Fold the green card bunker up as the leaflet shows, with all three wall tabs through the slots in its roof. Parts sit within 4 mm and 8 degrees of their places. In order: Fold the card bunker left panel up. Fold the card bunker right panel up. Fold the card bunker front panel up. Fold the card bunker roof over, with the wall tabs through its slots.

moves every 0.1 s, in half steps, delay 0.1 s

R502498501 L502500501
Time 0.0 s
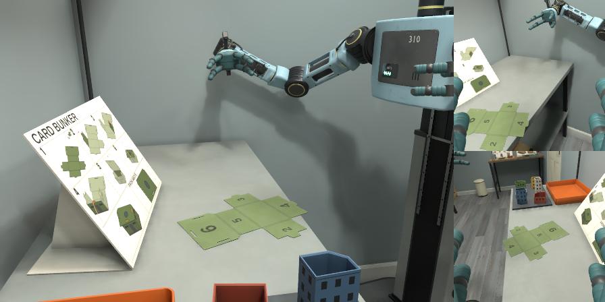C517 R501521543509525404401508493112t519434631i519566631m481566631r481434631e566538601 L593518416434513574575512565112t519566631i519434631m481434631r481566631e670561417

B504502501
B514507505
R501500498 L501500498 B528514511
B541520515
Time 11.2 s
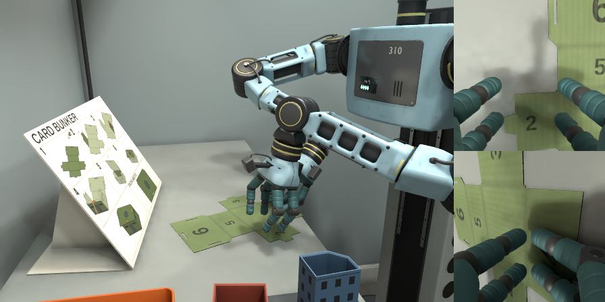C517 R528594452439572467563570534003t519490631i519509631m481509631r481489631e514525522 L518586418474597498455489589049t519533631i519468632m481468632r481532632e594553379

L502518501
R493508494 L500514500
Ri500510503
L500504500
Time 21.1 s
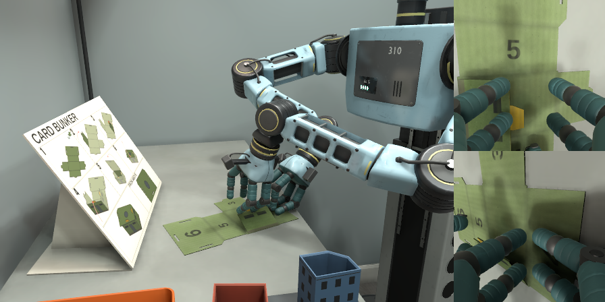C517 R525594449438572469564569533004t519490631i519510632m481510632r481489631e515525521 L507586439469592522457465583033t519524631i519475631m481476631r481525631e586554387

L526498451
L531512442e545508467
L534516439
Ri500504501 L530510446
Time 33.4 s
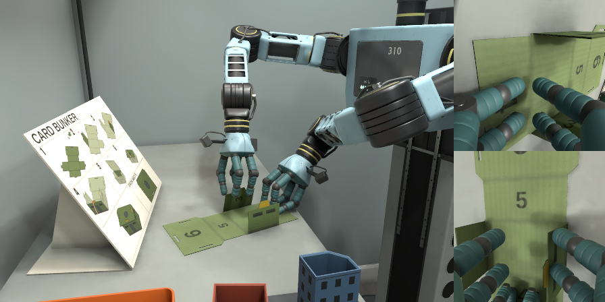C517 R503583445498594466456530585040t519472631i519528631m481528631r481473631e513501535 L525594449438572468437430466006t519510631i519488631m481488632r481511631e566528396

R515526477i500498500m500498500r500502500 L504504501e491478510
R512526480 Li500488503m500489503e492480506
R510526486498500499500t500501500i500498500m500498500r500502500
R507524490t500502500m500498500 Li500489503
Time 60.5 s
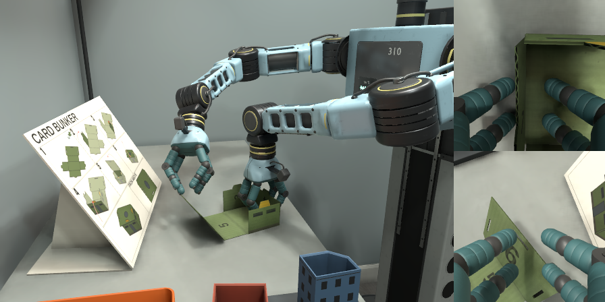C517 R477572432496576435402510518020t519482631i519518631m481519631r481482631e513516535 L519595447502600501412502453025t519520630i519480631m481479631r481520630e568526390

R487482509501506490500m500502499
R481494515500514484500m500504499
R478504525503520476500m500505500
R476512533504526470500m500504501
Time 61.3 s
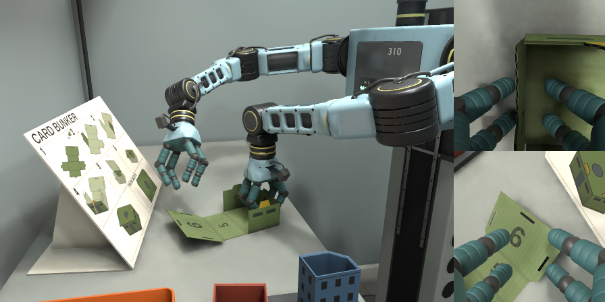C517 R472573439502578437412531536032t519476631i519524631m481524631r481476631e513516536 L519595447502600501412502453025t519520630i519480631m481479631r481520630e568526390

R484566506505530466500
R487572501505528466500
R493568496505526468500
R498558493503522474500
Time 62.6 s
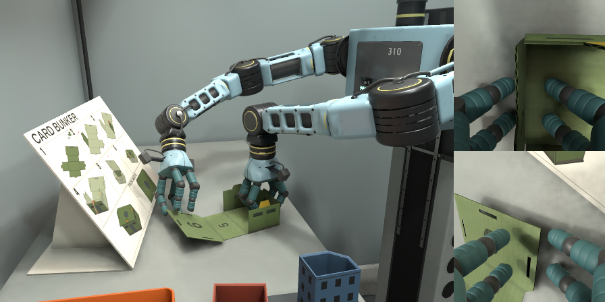C517 R470590439511579440436552557032t519476631i519524631m481524631r481476631e514526525 L519595447502600501412502453025t519520630i519480631m481479631r481520630e568526390

R513500483498488506500
R512496493494474515500
R510490501490464522500
R510484507489458524500
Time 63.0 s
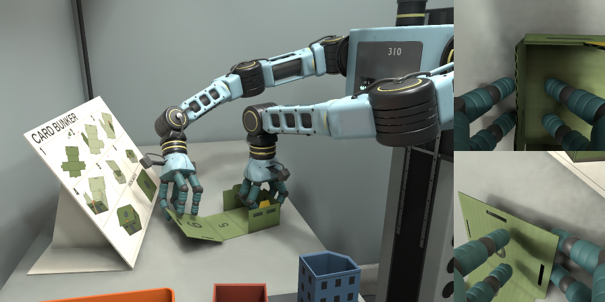C517 R472590435514580441433551554032t519476631i519524631m481524631r481476631e515526522 L519595447502600501412502453025t519520630i519480631m481479631r481520630e568526390

R510478507489456526500
R512476508489454526500m500499500r500501500
R515472506489454526500t500504499i500494499m500494499r500507498
R517470507489454524500t500508498i500488497m500488497r500513496
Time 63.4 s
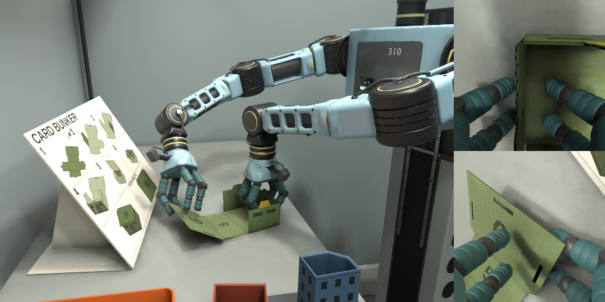C517 R473588436517578440417544534032t519476631i519524631m481524631r481476631e514526524 L519595447502600501412502453025t519520630i519480631m481479631r481520630e568526390

R519468507489456524500t500513496i500480493m500481493r500520493
R520464510489456524500t500512496i500481493m500482493r500518493
R522464510489456526500t500510497i500485494m500484494r500515494
R526464511489454526500t500508498i500490496m500487495r500510496
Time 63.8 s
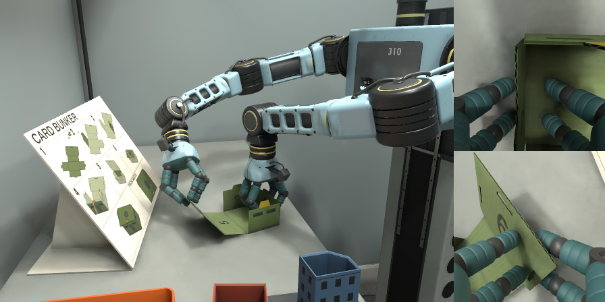C517 R476583438521577440406533510005t519486628i519508626m481511627r481493626e514525527 L519595447502600501412502453024t519520630i519480631m481479631r481520630e568526390

R527464514489454526500t500505499i500495499m500489496r500506498e496482522
R530464512491454525500i500495498r500507497e498482520
R534462514491456525500i500494497m500490495r500508496e497480524
R539462515489456524500t500502499i500495498m500493496r500508496 Le499502504
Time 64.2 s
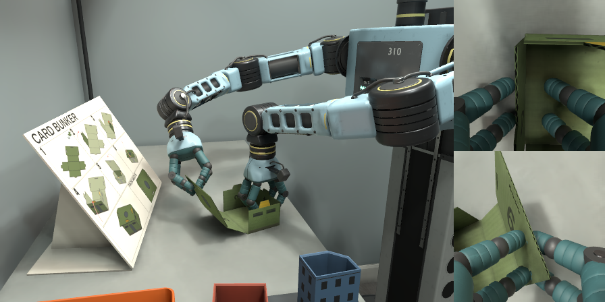C517 R480577440525576440403519484000t519490627i519505626m481508627r481494626e513523532 L519595447502600501412502453024t519520630i519480631m481479631r481520630e568526390

R545464517489456526500t500501500i500496498m500495497r500507496
R549468518489456524500t500499500i500498499m500498498r500507496
R538478513493468519500m500499499
R523486506t500498501i500499500m500501500
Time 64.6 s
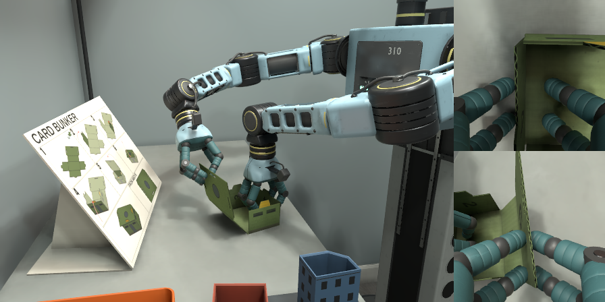C517 R486572442528576442408505461000t519490627i519505626m481506626r481492627e513521537 L519595446502600501412502453025t519520630i519480631m481479631r481520630e568525390

Rt500501500i500498499m500498499r500506497
R505496497t500502499i500495498m500495498r500508496
hold
Rt500506498i500490496m500491496r500513495
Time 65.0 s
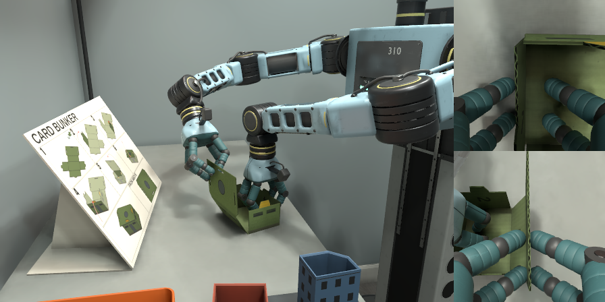C517 R489571444529577443411500454000t519490627i519506626m481506626r481492627e513520539 L519595446502600501412502453025t519520630i519480631m481479631r481520630e568525390

Rt500505499i500492497m500492497r500512495
R502500499 L502500499500500500500
Ri500492497r500512495
hold
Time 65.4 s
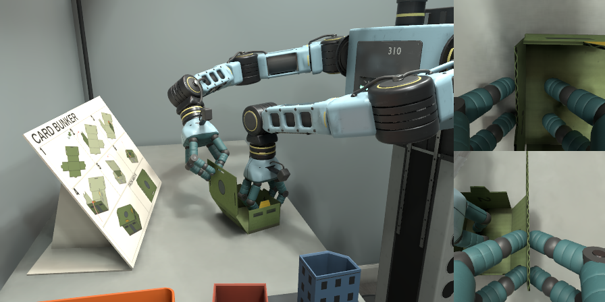C517 R489571444529577443411500454000t519492627i519506626m481505626r481492628e513520539 L519595447502600501412502453025t519521630i519480631m481479631r481520630e568525390

Lt500499500m500501500r500499500
R502498501
Rt500503499i500494497m500493497r500509496
R489504495504510495500t500499501i500500501m500499500r500503499 L504506501501500498500t500501500
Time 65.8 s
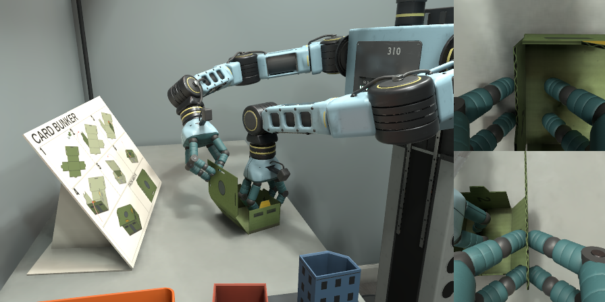C517 R489571443529577443411500454000t519492627i519505627m481505627r481493628e513520539 L519595446502600501412502453025t519520631i519480631m481480631r481520631e568525390

R474510489506522487500t500497501i500503501m500503501r500500501 L508514500503500497500
R481506493505516491500t500496502i500505502m500505502r500498501 L510516501m500499500
R506496502499496502500t500496502i500506502m500505502r500497501
R523490508495484509500t500495502i500508503m500508503r500493502 L508516500501500496500t500499500i500502499m500501500r500498500
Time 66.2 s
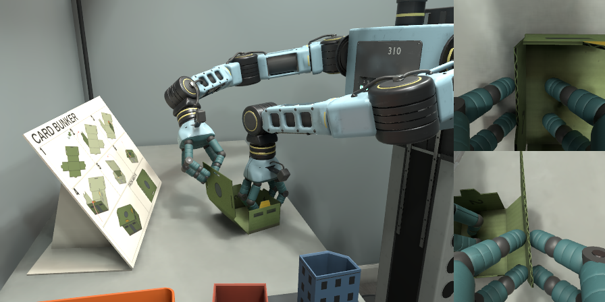C517 R486572442529577442408505460002t519489629i519508628m481508628r481491629e513520537 L519595446502600502412503453025t519521630i519480631m481480631r481521630e568525390

Lt500495499i500507498m500506498r500493498
R513494504t500498501 Lt500492498i500511496m500511496r500488497
R504498499499498502500m500502501 Lt500492498i500511496m500511496r500487496
R502498499 Lt500498501i500504499m500505499r500496500
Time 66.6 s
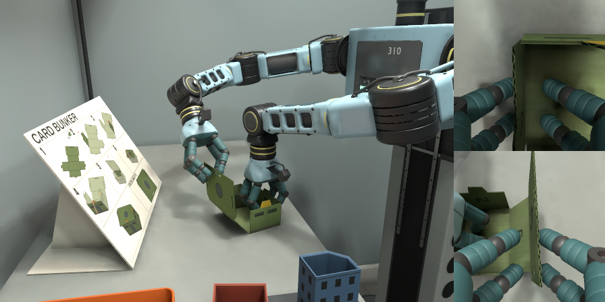C517 R489571443530577443411500454014t519485631i519515631m481515631r481486631e513520539 L520595447503600502412503453016t519516629i519485629m481484629r481515629e568526390

Lm500501501
Lt500503503i500498502m500498502r500504503
L502500499500500500500
Lt500506502i500496501m500496501r500507502
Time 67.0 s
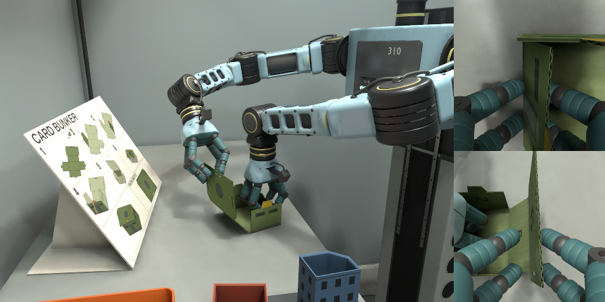C517 R489570443529577443411500454015t519484631i519516631m481516631r481485631e513520539 L520596447503600502412504453008t519512628i519488629m481488629r481510628e568526390

Lt500506502
hold
hold
Li500498500m500498500
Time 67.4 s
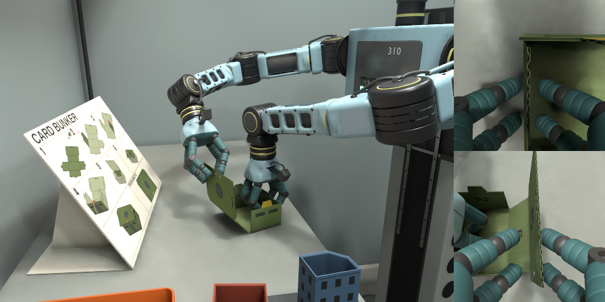C517 R489570443529577443411500454015t519484631i519516631m481516631r481485631e513520539 L520595447503600502412504453014t519515629i519485630m481485630r481514629e568526390

R495504496501506496500 L502506499t500504502i500497501m500497501r500504502
R478512490505518489500 L502512499t500505502r500504502
R478512490 L502514499502500499500i500497501m500497501r500505502
R499502498500502500500 L503516497
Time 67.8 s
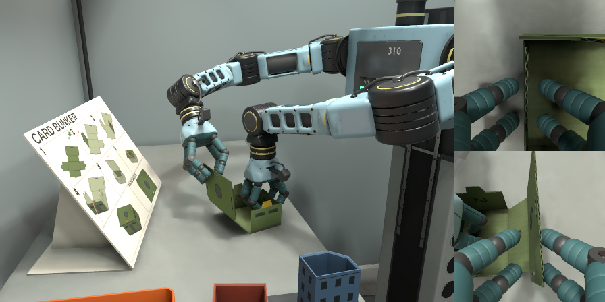C517 R488571443529576443410502457015t519484631i519516631m481516631r481485631e513520538 L520595447503600502412504453017t519516629i519482630m481482630r481515629e568525390

R517492505497486510500
R521490508 Lt500505502
Li500499500m500499500
R506498500
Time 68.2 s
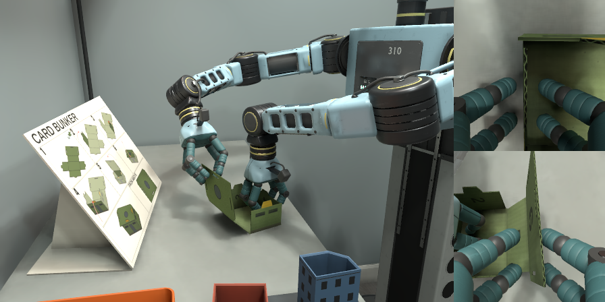C517 R488571443529577443410501456015t519484631i519516631m481516631r481485631e513520538 L520595447503600502412504453018t519515629i519481631m481481631r481515629e568526390

hold
hold
Lr500506502
hold
hold
R499500498
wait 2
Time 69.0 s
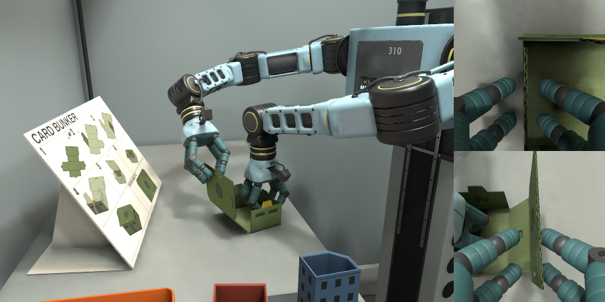C517 R489571443529577443411500454015t519484631i519516631m481516631r481485631e513520539 L520595447503600502412504453019t519515629i519480631m481480631r481515629e568526390

hold
R501496498502498494500
R499494498505498489500t500505500i500495500m500495500r500504500
R497492495506498487500
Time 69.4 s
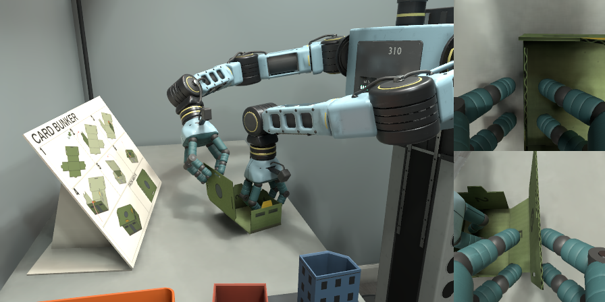C517 R489570443530577444411501454015t519485631i519516631m481516631r481485631e513520538 L520595447503600502412504453019t519515629i519480631m481480631r481515629e568526390

R495494495505498489500t500505500i500495500m500495500r500505500
R493496494t500505500i500495500m500495500r500505500
R493500494t500505500i500495500m500495500r500505500
R493500494t500505500i500495500m500494500r500505500
